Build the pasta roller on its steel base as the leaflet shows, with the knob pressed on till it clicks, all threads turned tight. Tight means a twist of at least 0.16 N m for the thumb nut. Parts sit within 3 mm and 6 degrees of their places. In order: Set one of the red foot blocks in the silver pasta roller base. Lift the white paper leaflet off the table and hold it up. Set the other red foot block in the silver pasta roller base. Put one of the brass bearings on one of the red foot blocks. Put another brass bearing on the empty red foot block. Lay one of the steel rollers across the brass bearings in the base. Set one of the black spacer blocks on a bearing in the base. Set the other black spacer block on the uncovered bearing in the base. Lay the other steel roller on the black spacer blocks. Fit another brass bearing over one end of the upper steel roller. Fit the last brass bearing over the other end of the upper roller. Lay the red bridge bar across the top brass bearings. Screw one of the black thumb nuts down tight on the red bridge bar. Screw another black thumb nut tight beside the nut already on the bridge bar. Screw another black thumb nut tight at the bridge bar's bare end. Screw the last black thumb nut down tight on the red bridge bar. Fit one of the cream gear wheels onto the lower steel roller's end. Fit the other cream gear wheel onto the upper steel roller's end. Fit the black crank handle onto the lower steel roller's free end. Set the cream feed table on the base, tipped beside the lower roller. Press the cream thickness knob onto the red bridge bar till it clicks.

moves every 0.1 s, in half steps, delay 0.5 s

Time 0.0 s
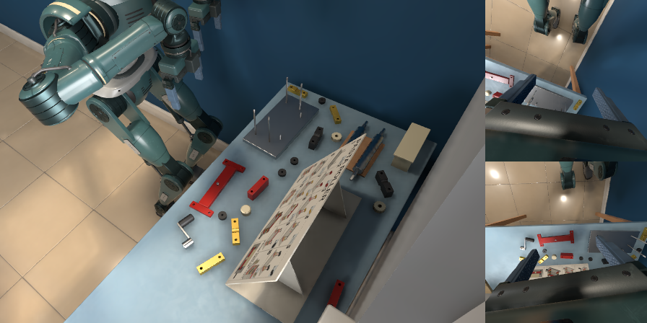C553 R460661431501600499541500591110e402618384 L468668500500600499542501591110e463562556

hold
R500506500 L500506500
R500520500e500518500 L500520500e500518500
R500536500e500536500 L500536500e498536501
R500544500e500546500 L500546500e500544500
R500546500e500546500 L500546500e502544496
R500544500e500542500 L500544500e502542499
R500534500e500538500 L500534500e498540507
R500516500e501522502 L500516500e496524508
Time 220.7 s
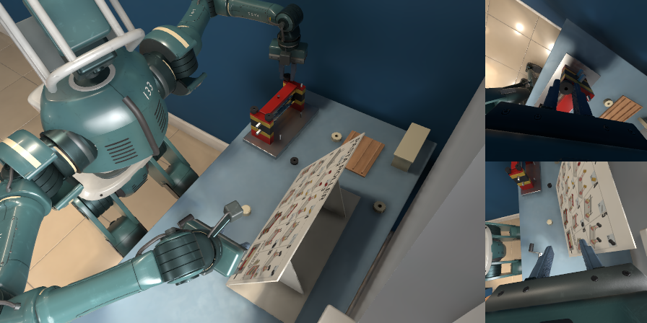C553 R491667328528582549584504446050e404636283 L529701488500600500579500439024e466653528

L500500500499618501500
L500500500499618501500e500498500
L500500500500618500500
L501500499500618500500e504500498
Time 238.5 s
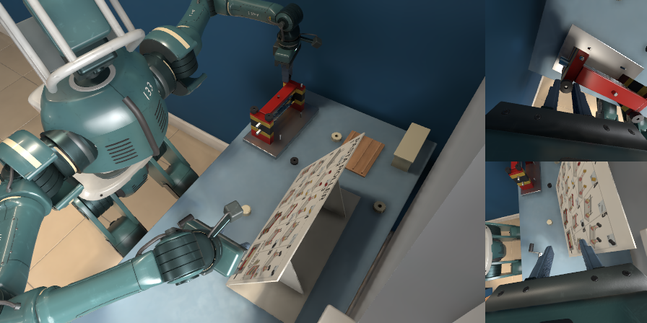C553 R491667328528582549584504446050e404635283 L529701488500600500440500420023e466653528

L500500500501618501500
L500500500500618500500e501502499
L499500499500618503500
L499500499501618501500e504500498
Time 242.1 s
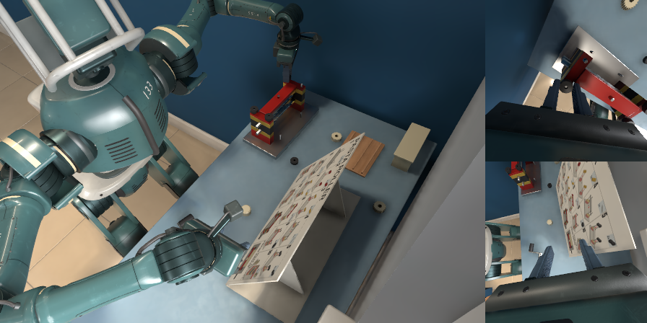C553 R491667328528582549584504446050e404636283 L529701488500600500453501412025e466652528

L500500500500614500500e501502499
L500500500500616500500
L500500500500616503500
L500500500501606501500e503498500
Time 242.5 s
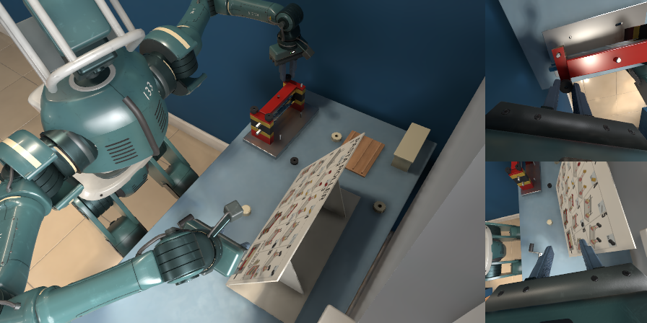C553 R491667328528582549584504446050e404636283 L529701488500600500403500476023e466653528

L499500499500568500500
hold
L500500500
hold
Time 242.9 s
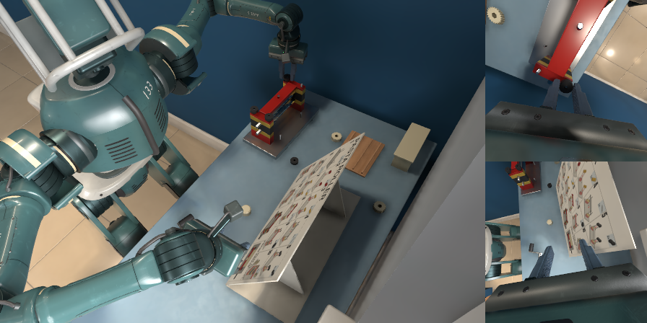C553 R491667328528582549584504446050e404635283 L529701488501600500418500557024e466652528

L500500500500504500500
hold
L500500500500502500510
L500500500500502500508
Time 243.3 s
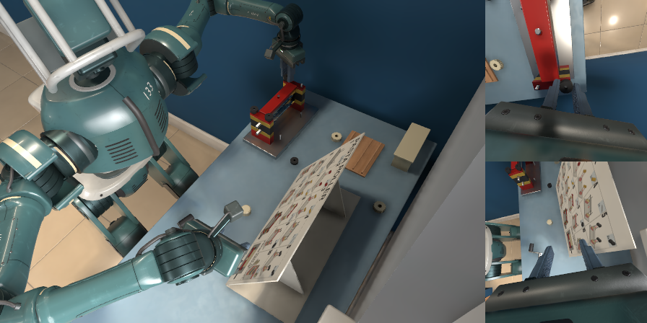C553 R491667328528582549584504446050e404636283 L529701488500600500446500584025e466652528

hold
hold
L501486499
L500462497
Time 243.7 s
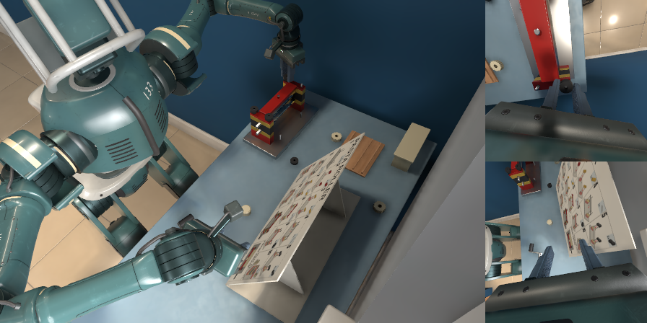C553 R491667328528582549584504446050e404636283 L529701488500600500447500585026e466652528

L500452476500492500510
L502460435500480500500
L504476409500472500500
L502492405500468500500
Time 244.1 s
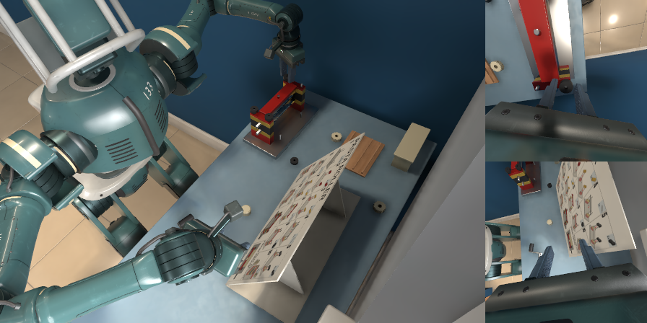C553 R491667328528582549584504446050e404636283 L529698488500600500447500585033e466652528

L502506411500466500500
L501516415500464500500
L503524419500464500500
L503530425497464500500
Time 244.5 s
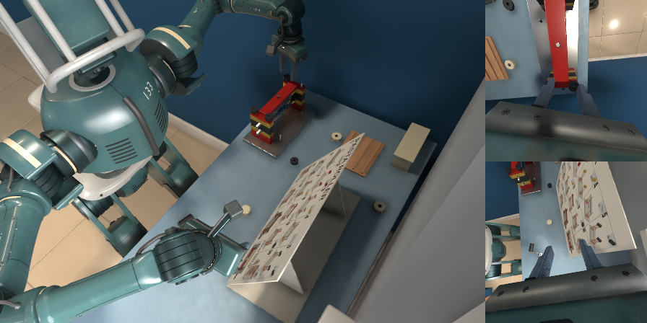C553 R491667328528582549584504446050e404636283 L529691476501600500437500578043e475650526

L502536429497464500500
L502542432500464500500
L502548432500466500500
L502554432499466499500
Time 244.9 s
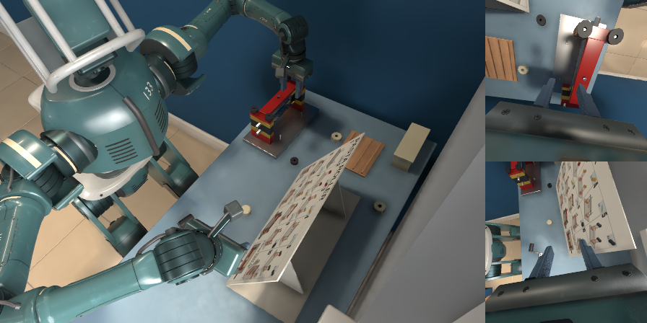C553 R491667328528583549584504446050e404636283 L530694457500600501419500558043e490648519

L503558430499466499500e555504447
L502564429499466499500e556504440
L501564442499474499500
L502554464499486499500
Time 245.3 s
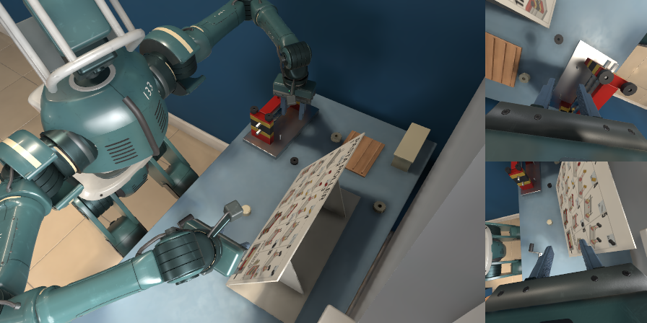C553 R491667328528583549584504446050e404636283 L530705439500600500405499532043e503648510

L501536484500494500500
L501516496
L500504500
hold
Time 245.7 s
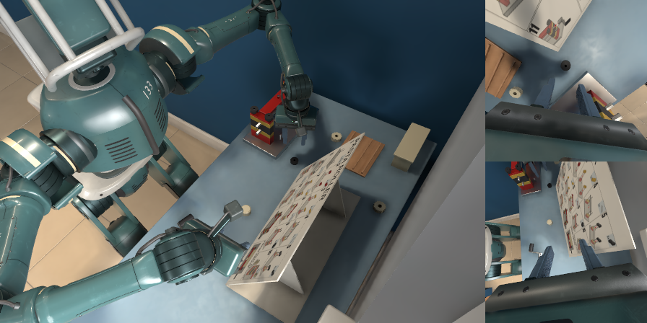C553 R491667328527583549584504446050e404635283 L531717426500600500401500512043e514650498

hold
L501514501
L503528500
L501536499
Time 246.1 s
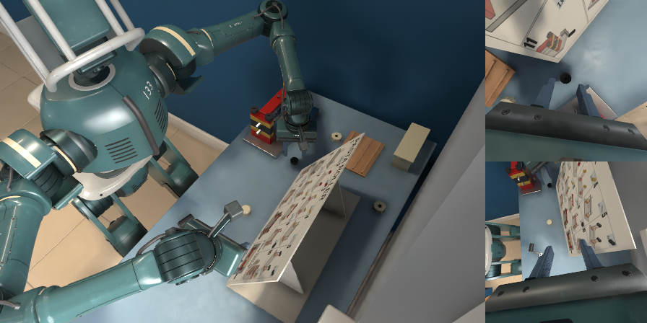C553 R491667328528582549584504446050e404635283 L531722424500600500400500509043e516651496

L500536500
L500530500
L500522500
L499512501
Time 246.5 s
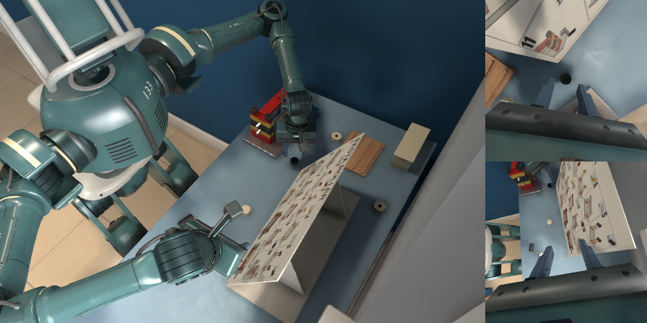C553 R491667328528582549584504446050e404635283 L531725424500600500400500509043e516652495

L500504500
hold
L500500500499500499471
hold
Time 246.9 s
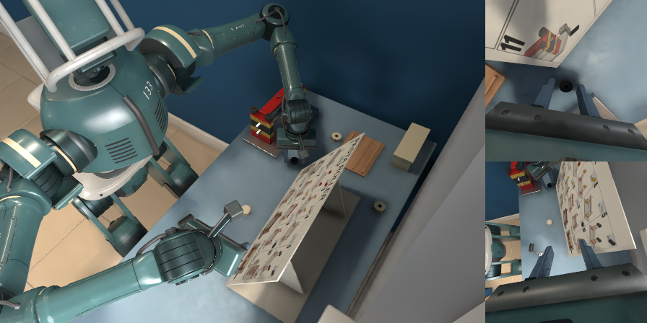C553 R491667328528582549584504446050e404635283 L531732424500600500400500509043e517654494

hold
hold
hold
hold
hold
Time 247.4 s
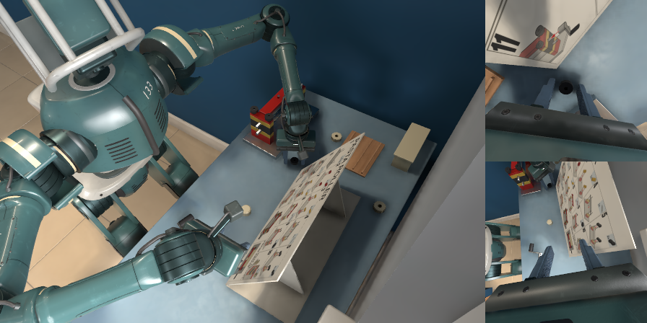C553 R491667328528582549584504446050e404635283 L531732424501600500400501509035e517654494

hold
hold
hold
L501502499
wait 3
L500476506500496500500
L501450514500488500500
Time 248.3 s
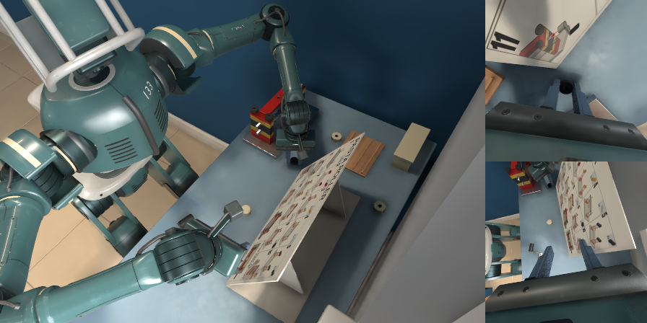C553 R491667328528582549584504446050e404635283 L531732424501600500400501509025e517654494

L500426530500470500500
L500414545500452500500
L501410552500440500500
L501416552501434501500
L502424555501434501500
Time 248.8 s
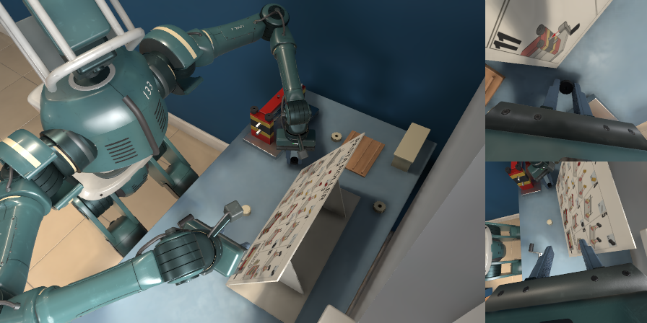C553 R491667328527582549584504446050e404635283 L532729425501600500400501507025e516652497

L500430559500434500500
L501440568500434500500
L503452575500434500500e443506540
Re503504500 L502468585500434500500e437514540
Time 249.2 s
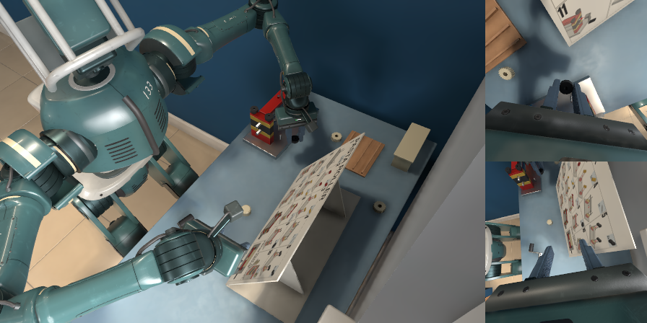C553 R491667328528582549584504446050e404635283 L532710435501600499405501469025e507648507

L502482593500436500500
L502494599500440500500
L501504598500446500500
L500516572500464500500
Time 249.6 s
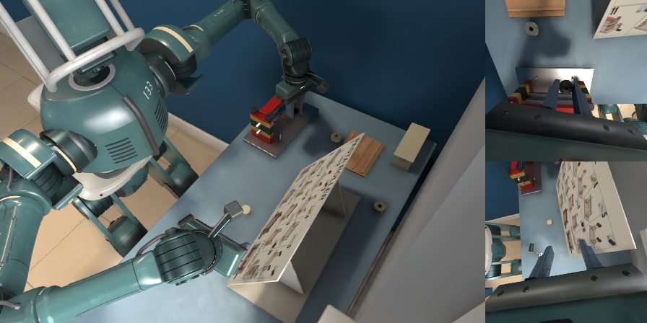C553 R491667328528582549584504446050e404636283 L532695449501600499432500427025e495648517

L501522544503482500500
L502516518
hold
L500502500500500500500
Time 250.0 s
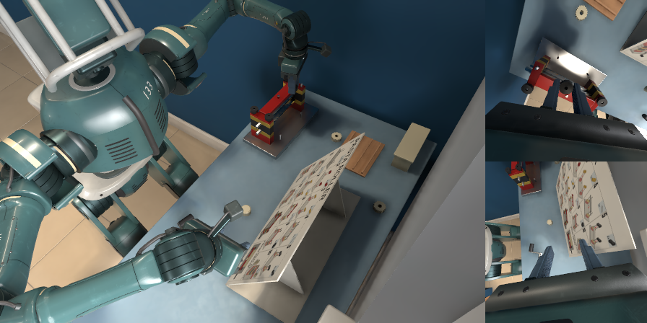C553 R491667328528582549584504446050e404636283 L532692473501600499478499402025e478650525

hold
hold
hold
L513500501
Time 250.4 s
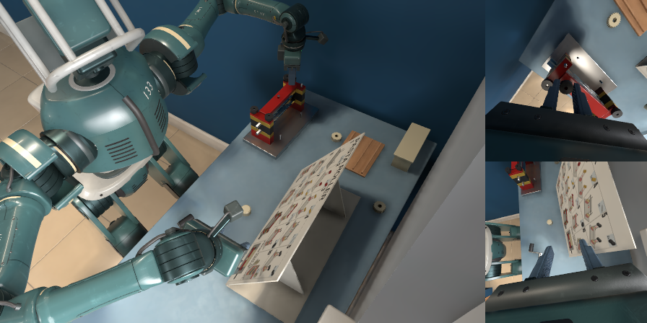C553 R491667328528582549584504446050e404636283 L532696478501600500487500401025e474650526

L527502503
L533504503
L531504504499500499500
L521508503
L511514502
L506514500
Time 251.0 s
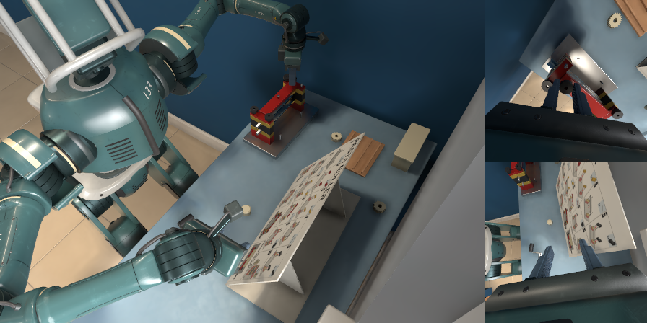C553 R491667328528582549584504446050e404636283 L534696479501600500487500401025e476650525

L500514500
L500514500e501506499
L500514500
L500508500
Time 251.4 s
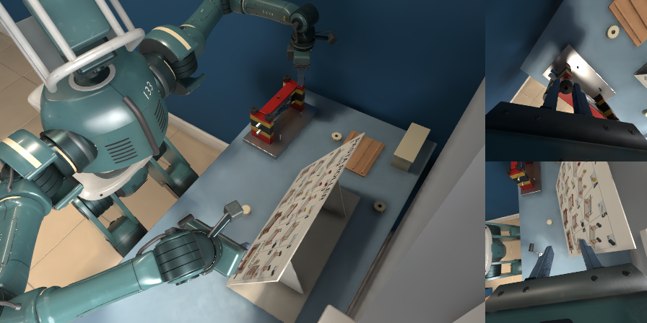C553 R491667328528582549584504446050e404636283 L540697479501600499487499401025e479649524

hold
hold
L500504500500548500500
L500502500500596500500
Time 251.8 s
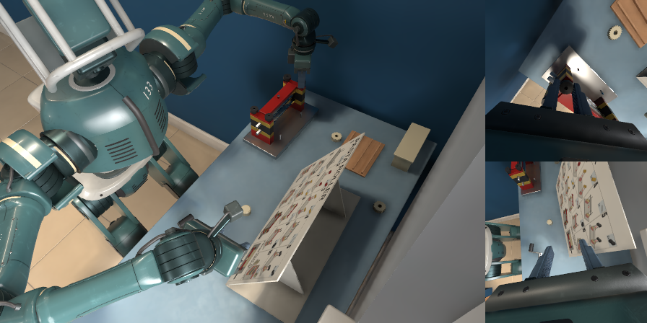C553 R491667328528582549584504446050e404636283 L540701479501600499487500401025e479650524

L501502499500614500500e499504499
L501502499501616499500
L500502500501616499500
L500502500503616500500e500504500
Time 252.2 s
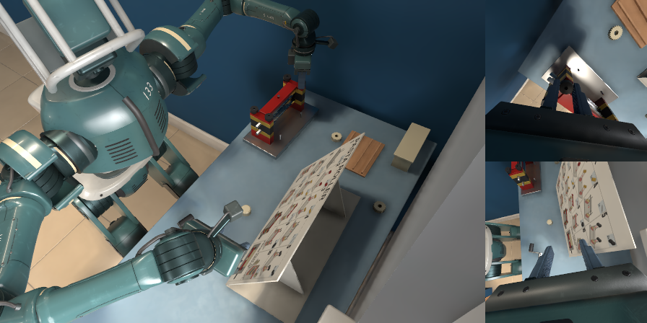C553 R491667328528582549584504446050e404636283 L540701479502600499463500407025e479650524

L500502500503616500500
L501502499503616500500
L500502497501614499500
L499502499501614499500e497500500
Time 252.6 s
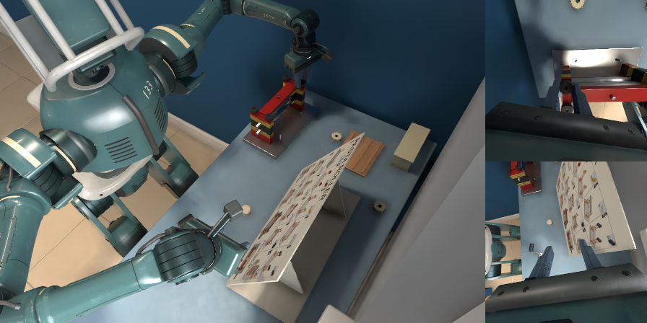C553 R491667328528582549584504446050e404636283 L540701479501600499405501468025e479649524

L499502499501616499500
L499502499501616499500e497504500
L499500499501616501500
L499500499501616501500
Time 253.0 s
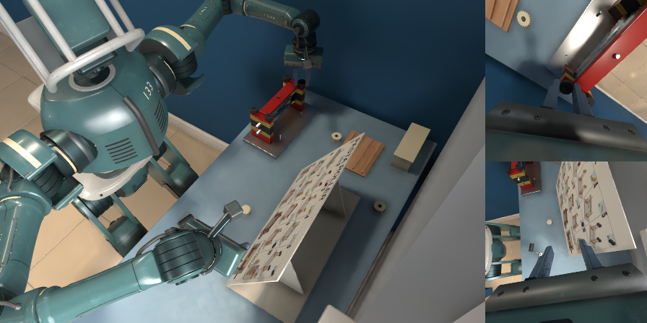C553 R491667328528582549584504446050e404636283 L540701479501600499409501541025e479649524

L499500499503616500500e501500499
L499500499503600500510
L500500500501518501507
L500500500500430503500e505502497
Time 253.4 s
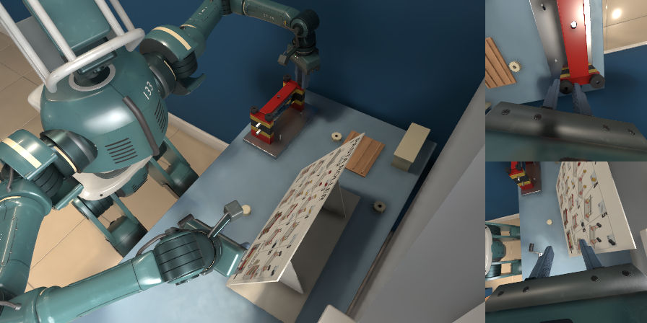C553 R491667328528582549584504446050e404636283 L540701479502600499473501596025e479650524

L500500500500390503500
L500500500501382501500
L500500500500382500500e501500499
L500500500500382500500
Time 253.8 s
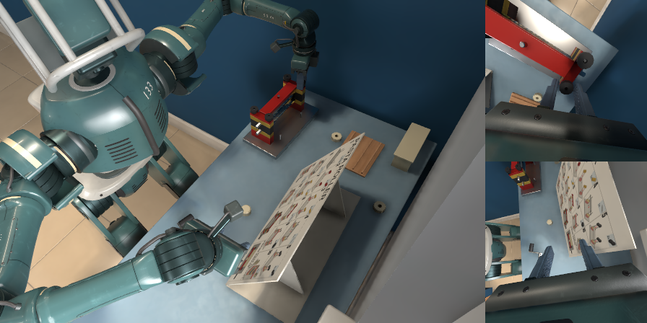C553 R491667328528582549584504446050e404636283 L540701479501600499529500596032e479649524

L500500500500382500500e501502499
L500500500500382500500
L500500500501382499500e496504502
L500500500501382499500
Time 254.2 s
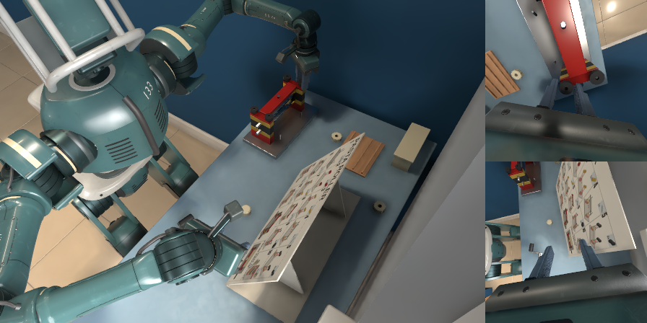C553 R491667328528582549584504446050e404636283 L540701479500600500437500578032e480649524

L500500500500382500500
L500500500500382500500e501502499
L500500500500384500500
L500500500501384499500
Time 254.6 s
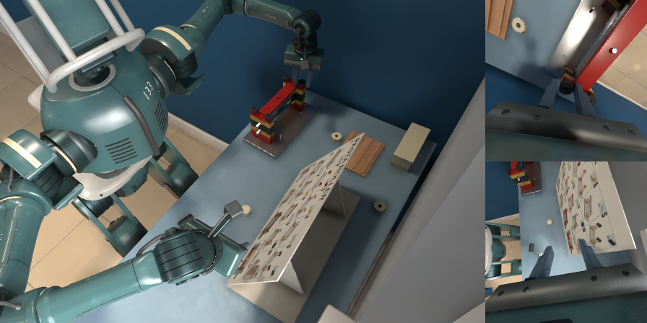C553 R491667328528582549584504446050e404636283 L540701479500600500401500511032e480650524

L500500500501382499500e501500499
L500500500500382500500
L500500500499382499500
L500500500500382500500e497504500
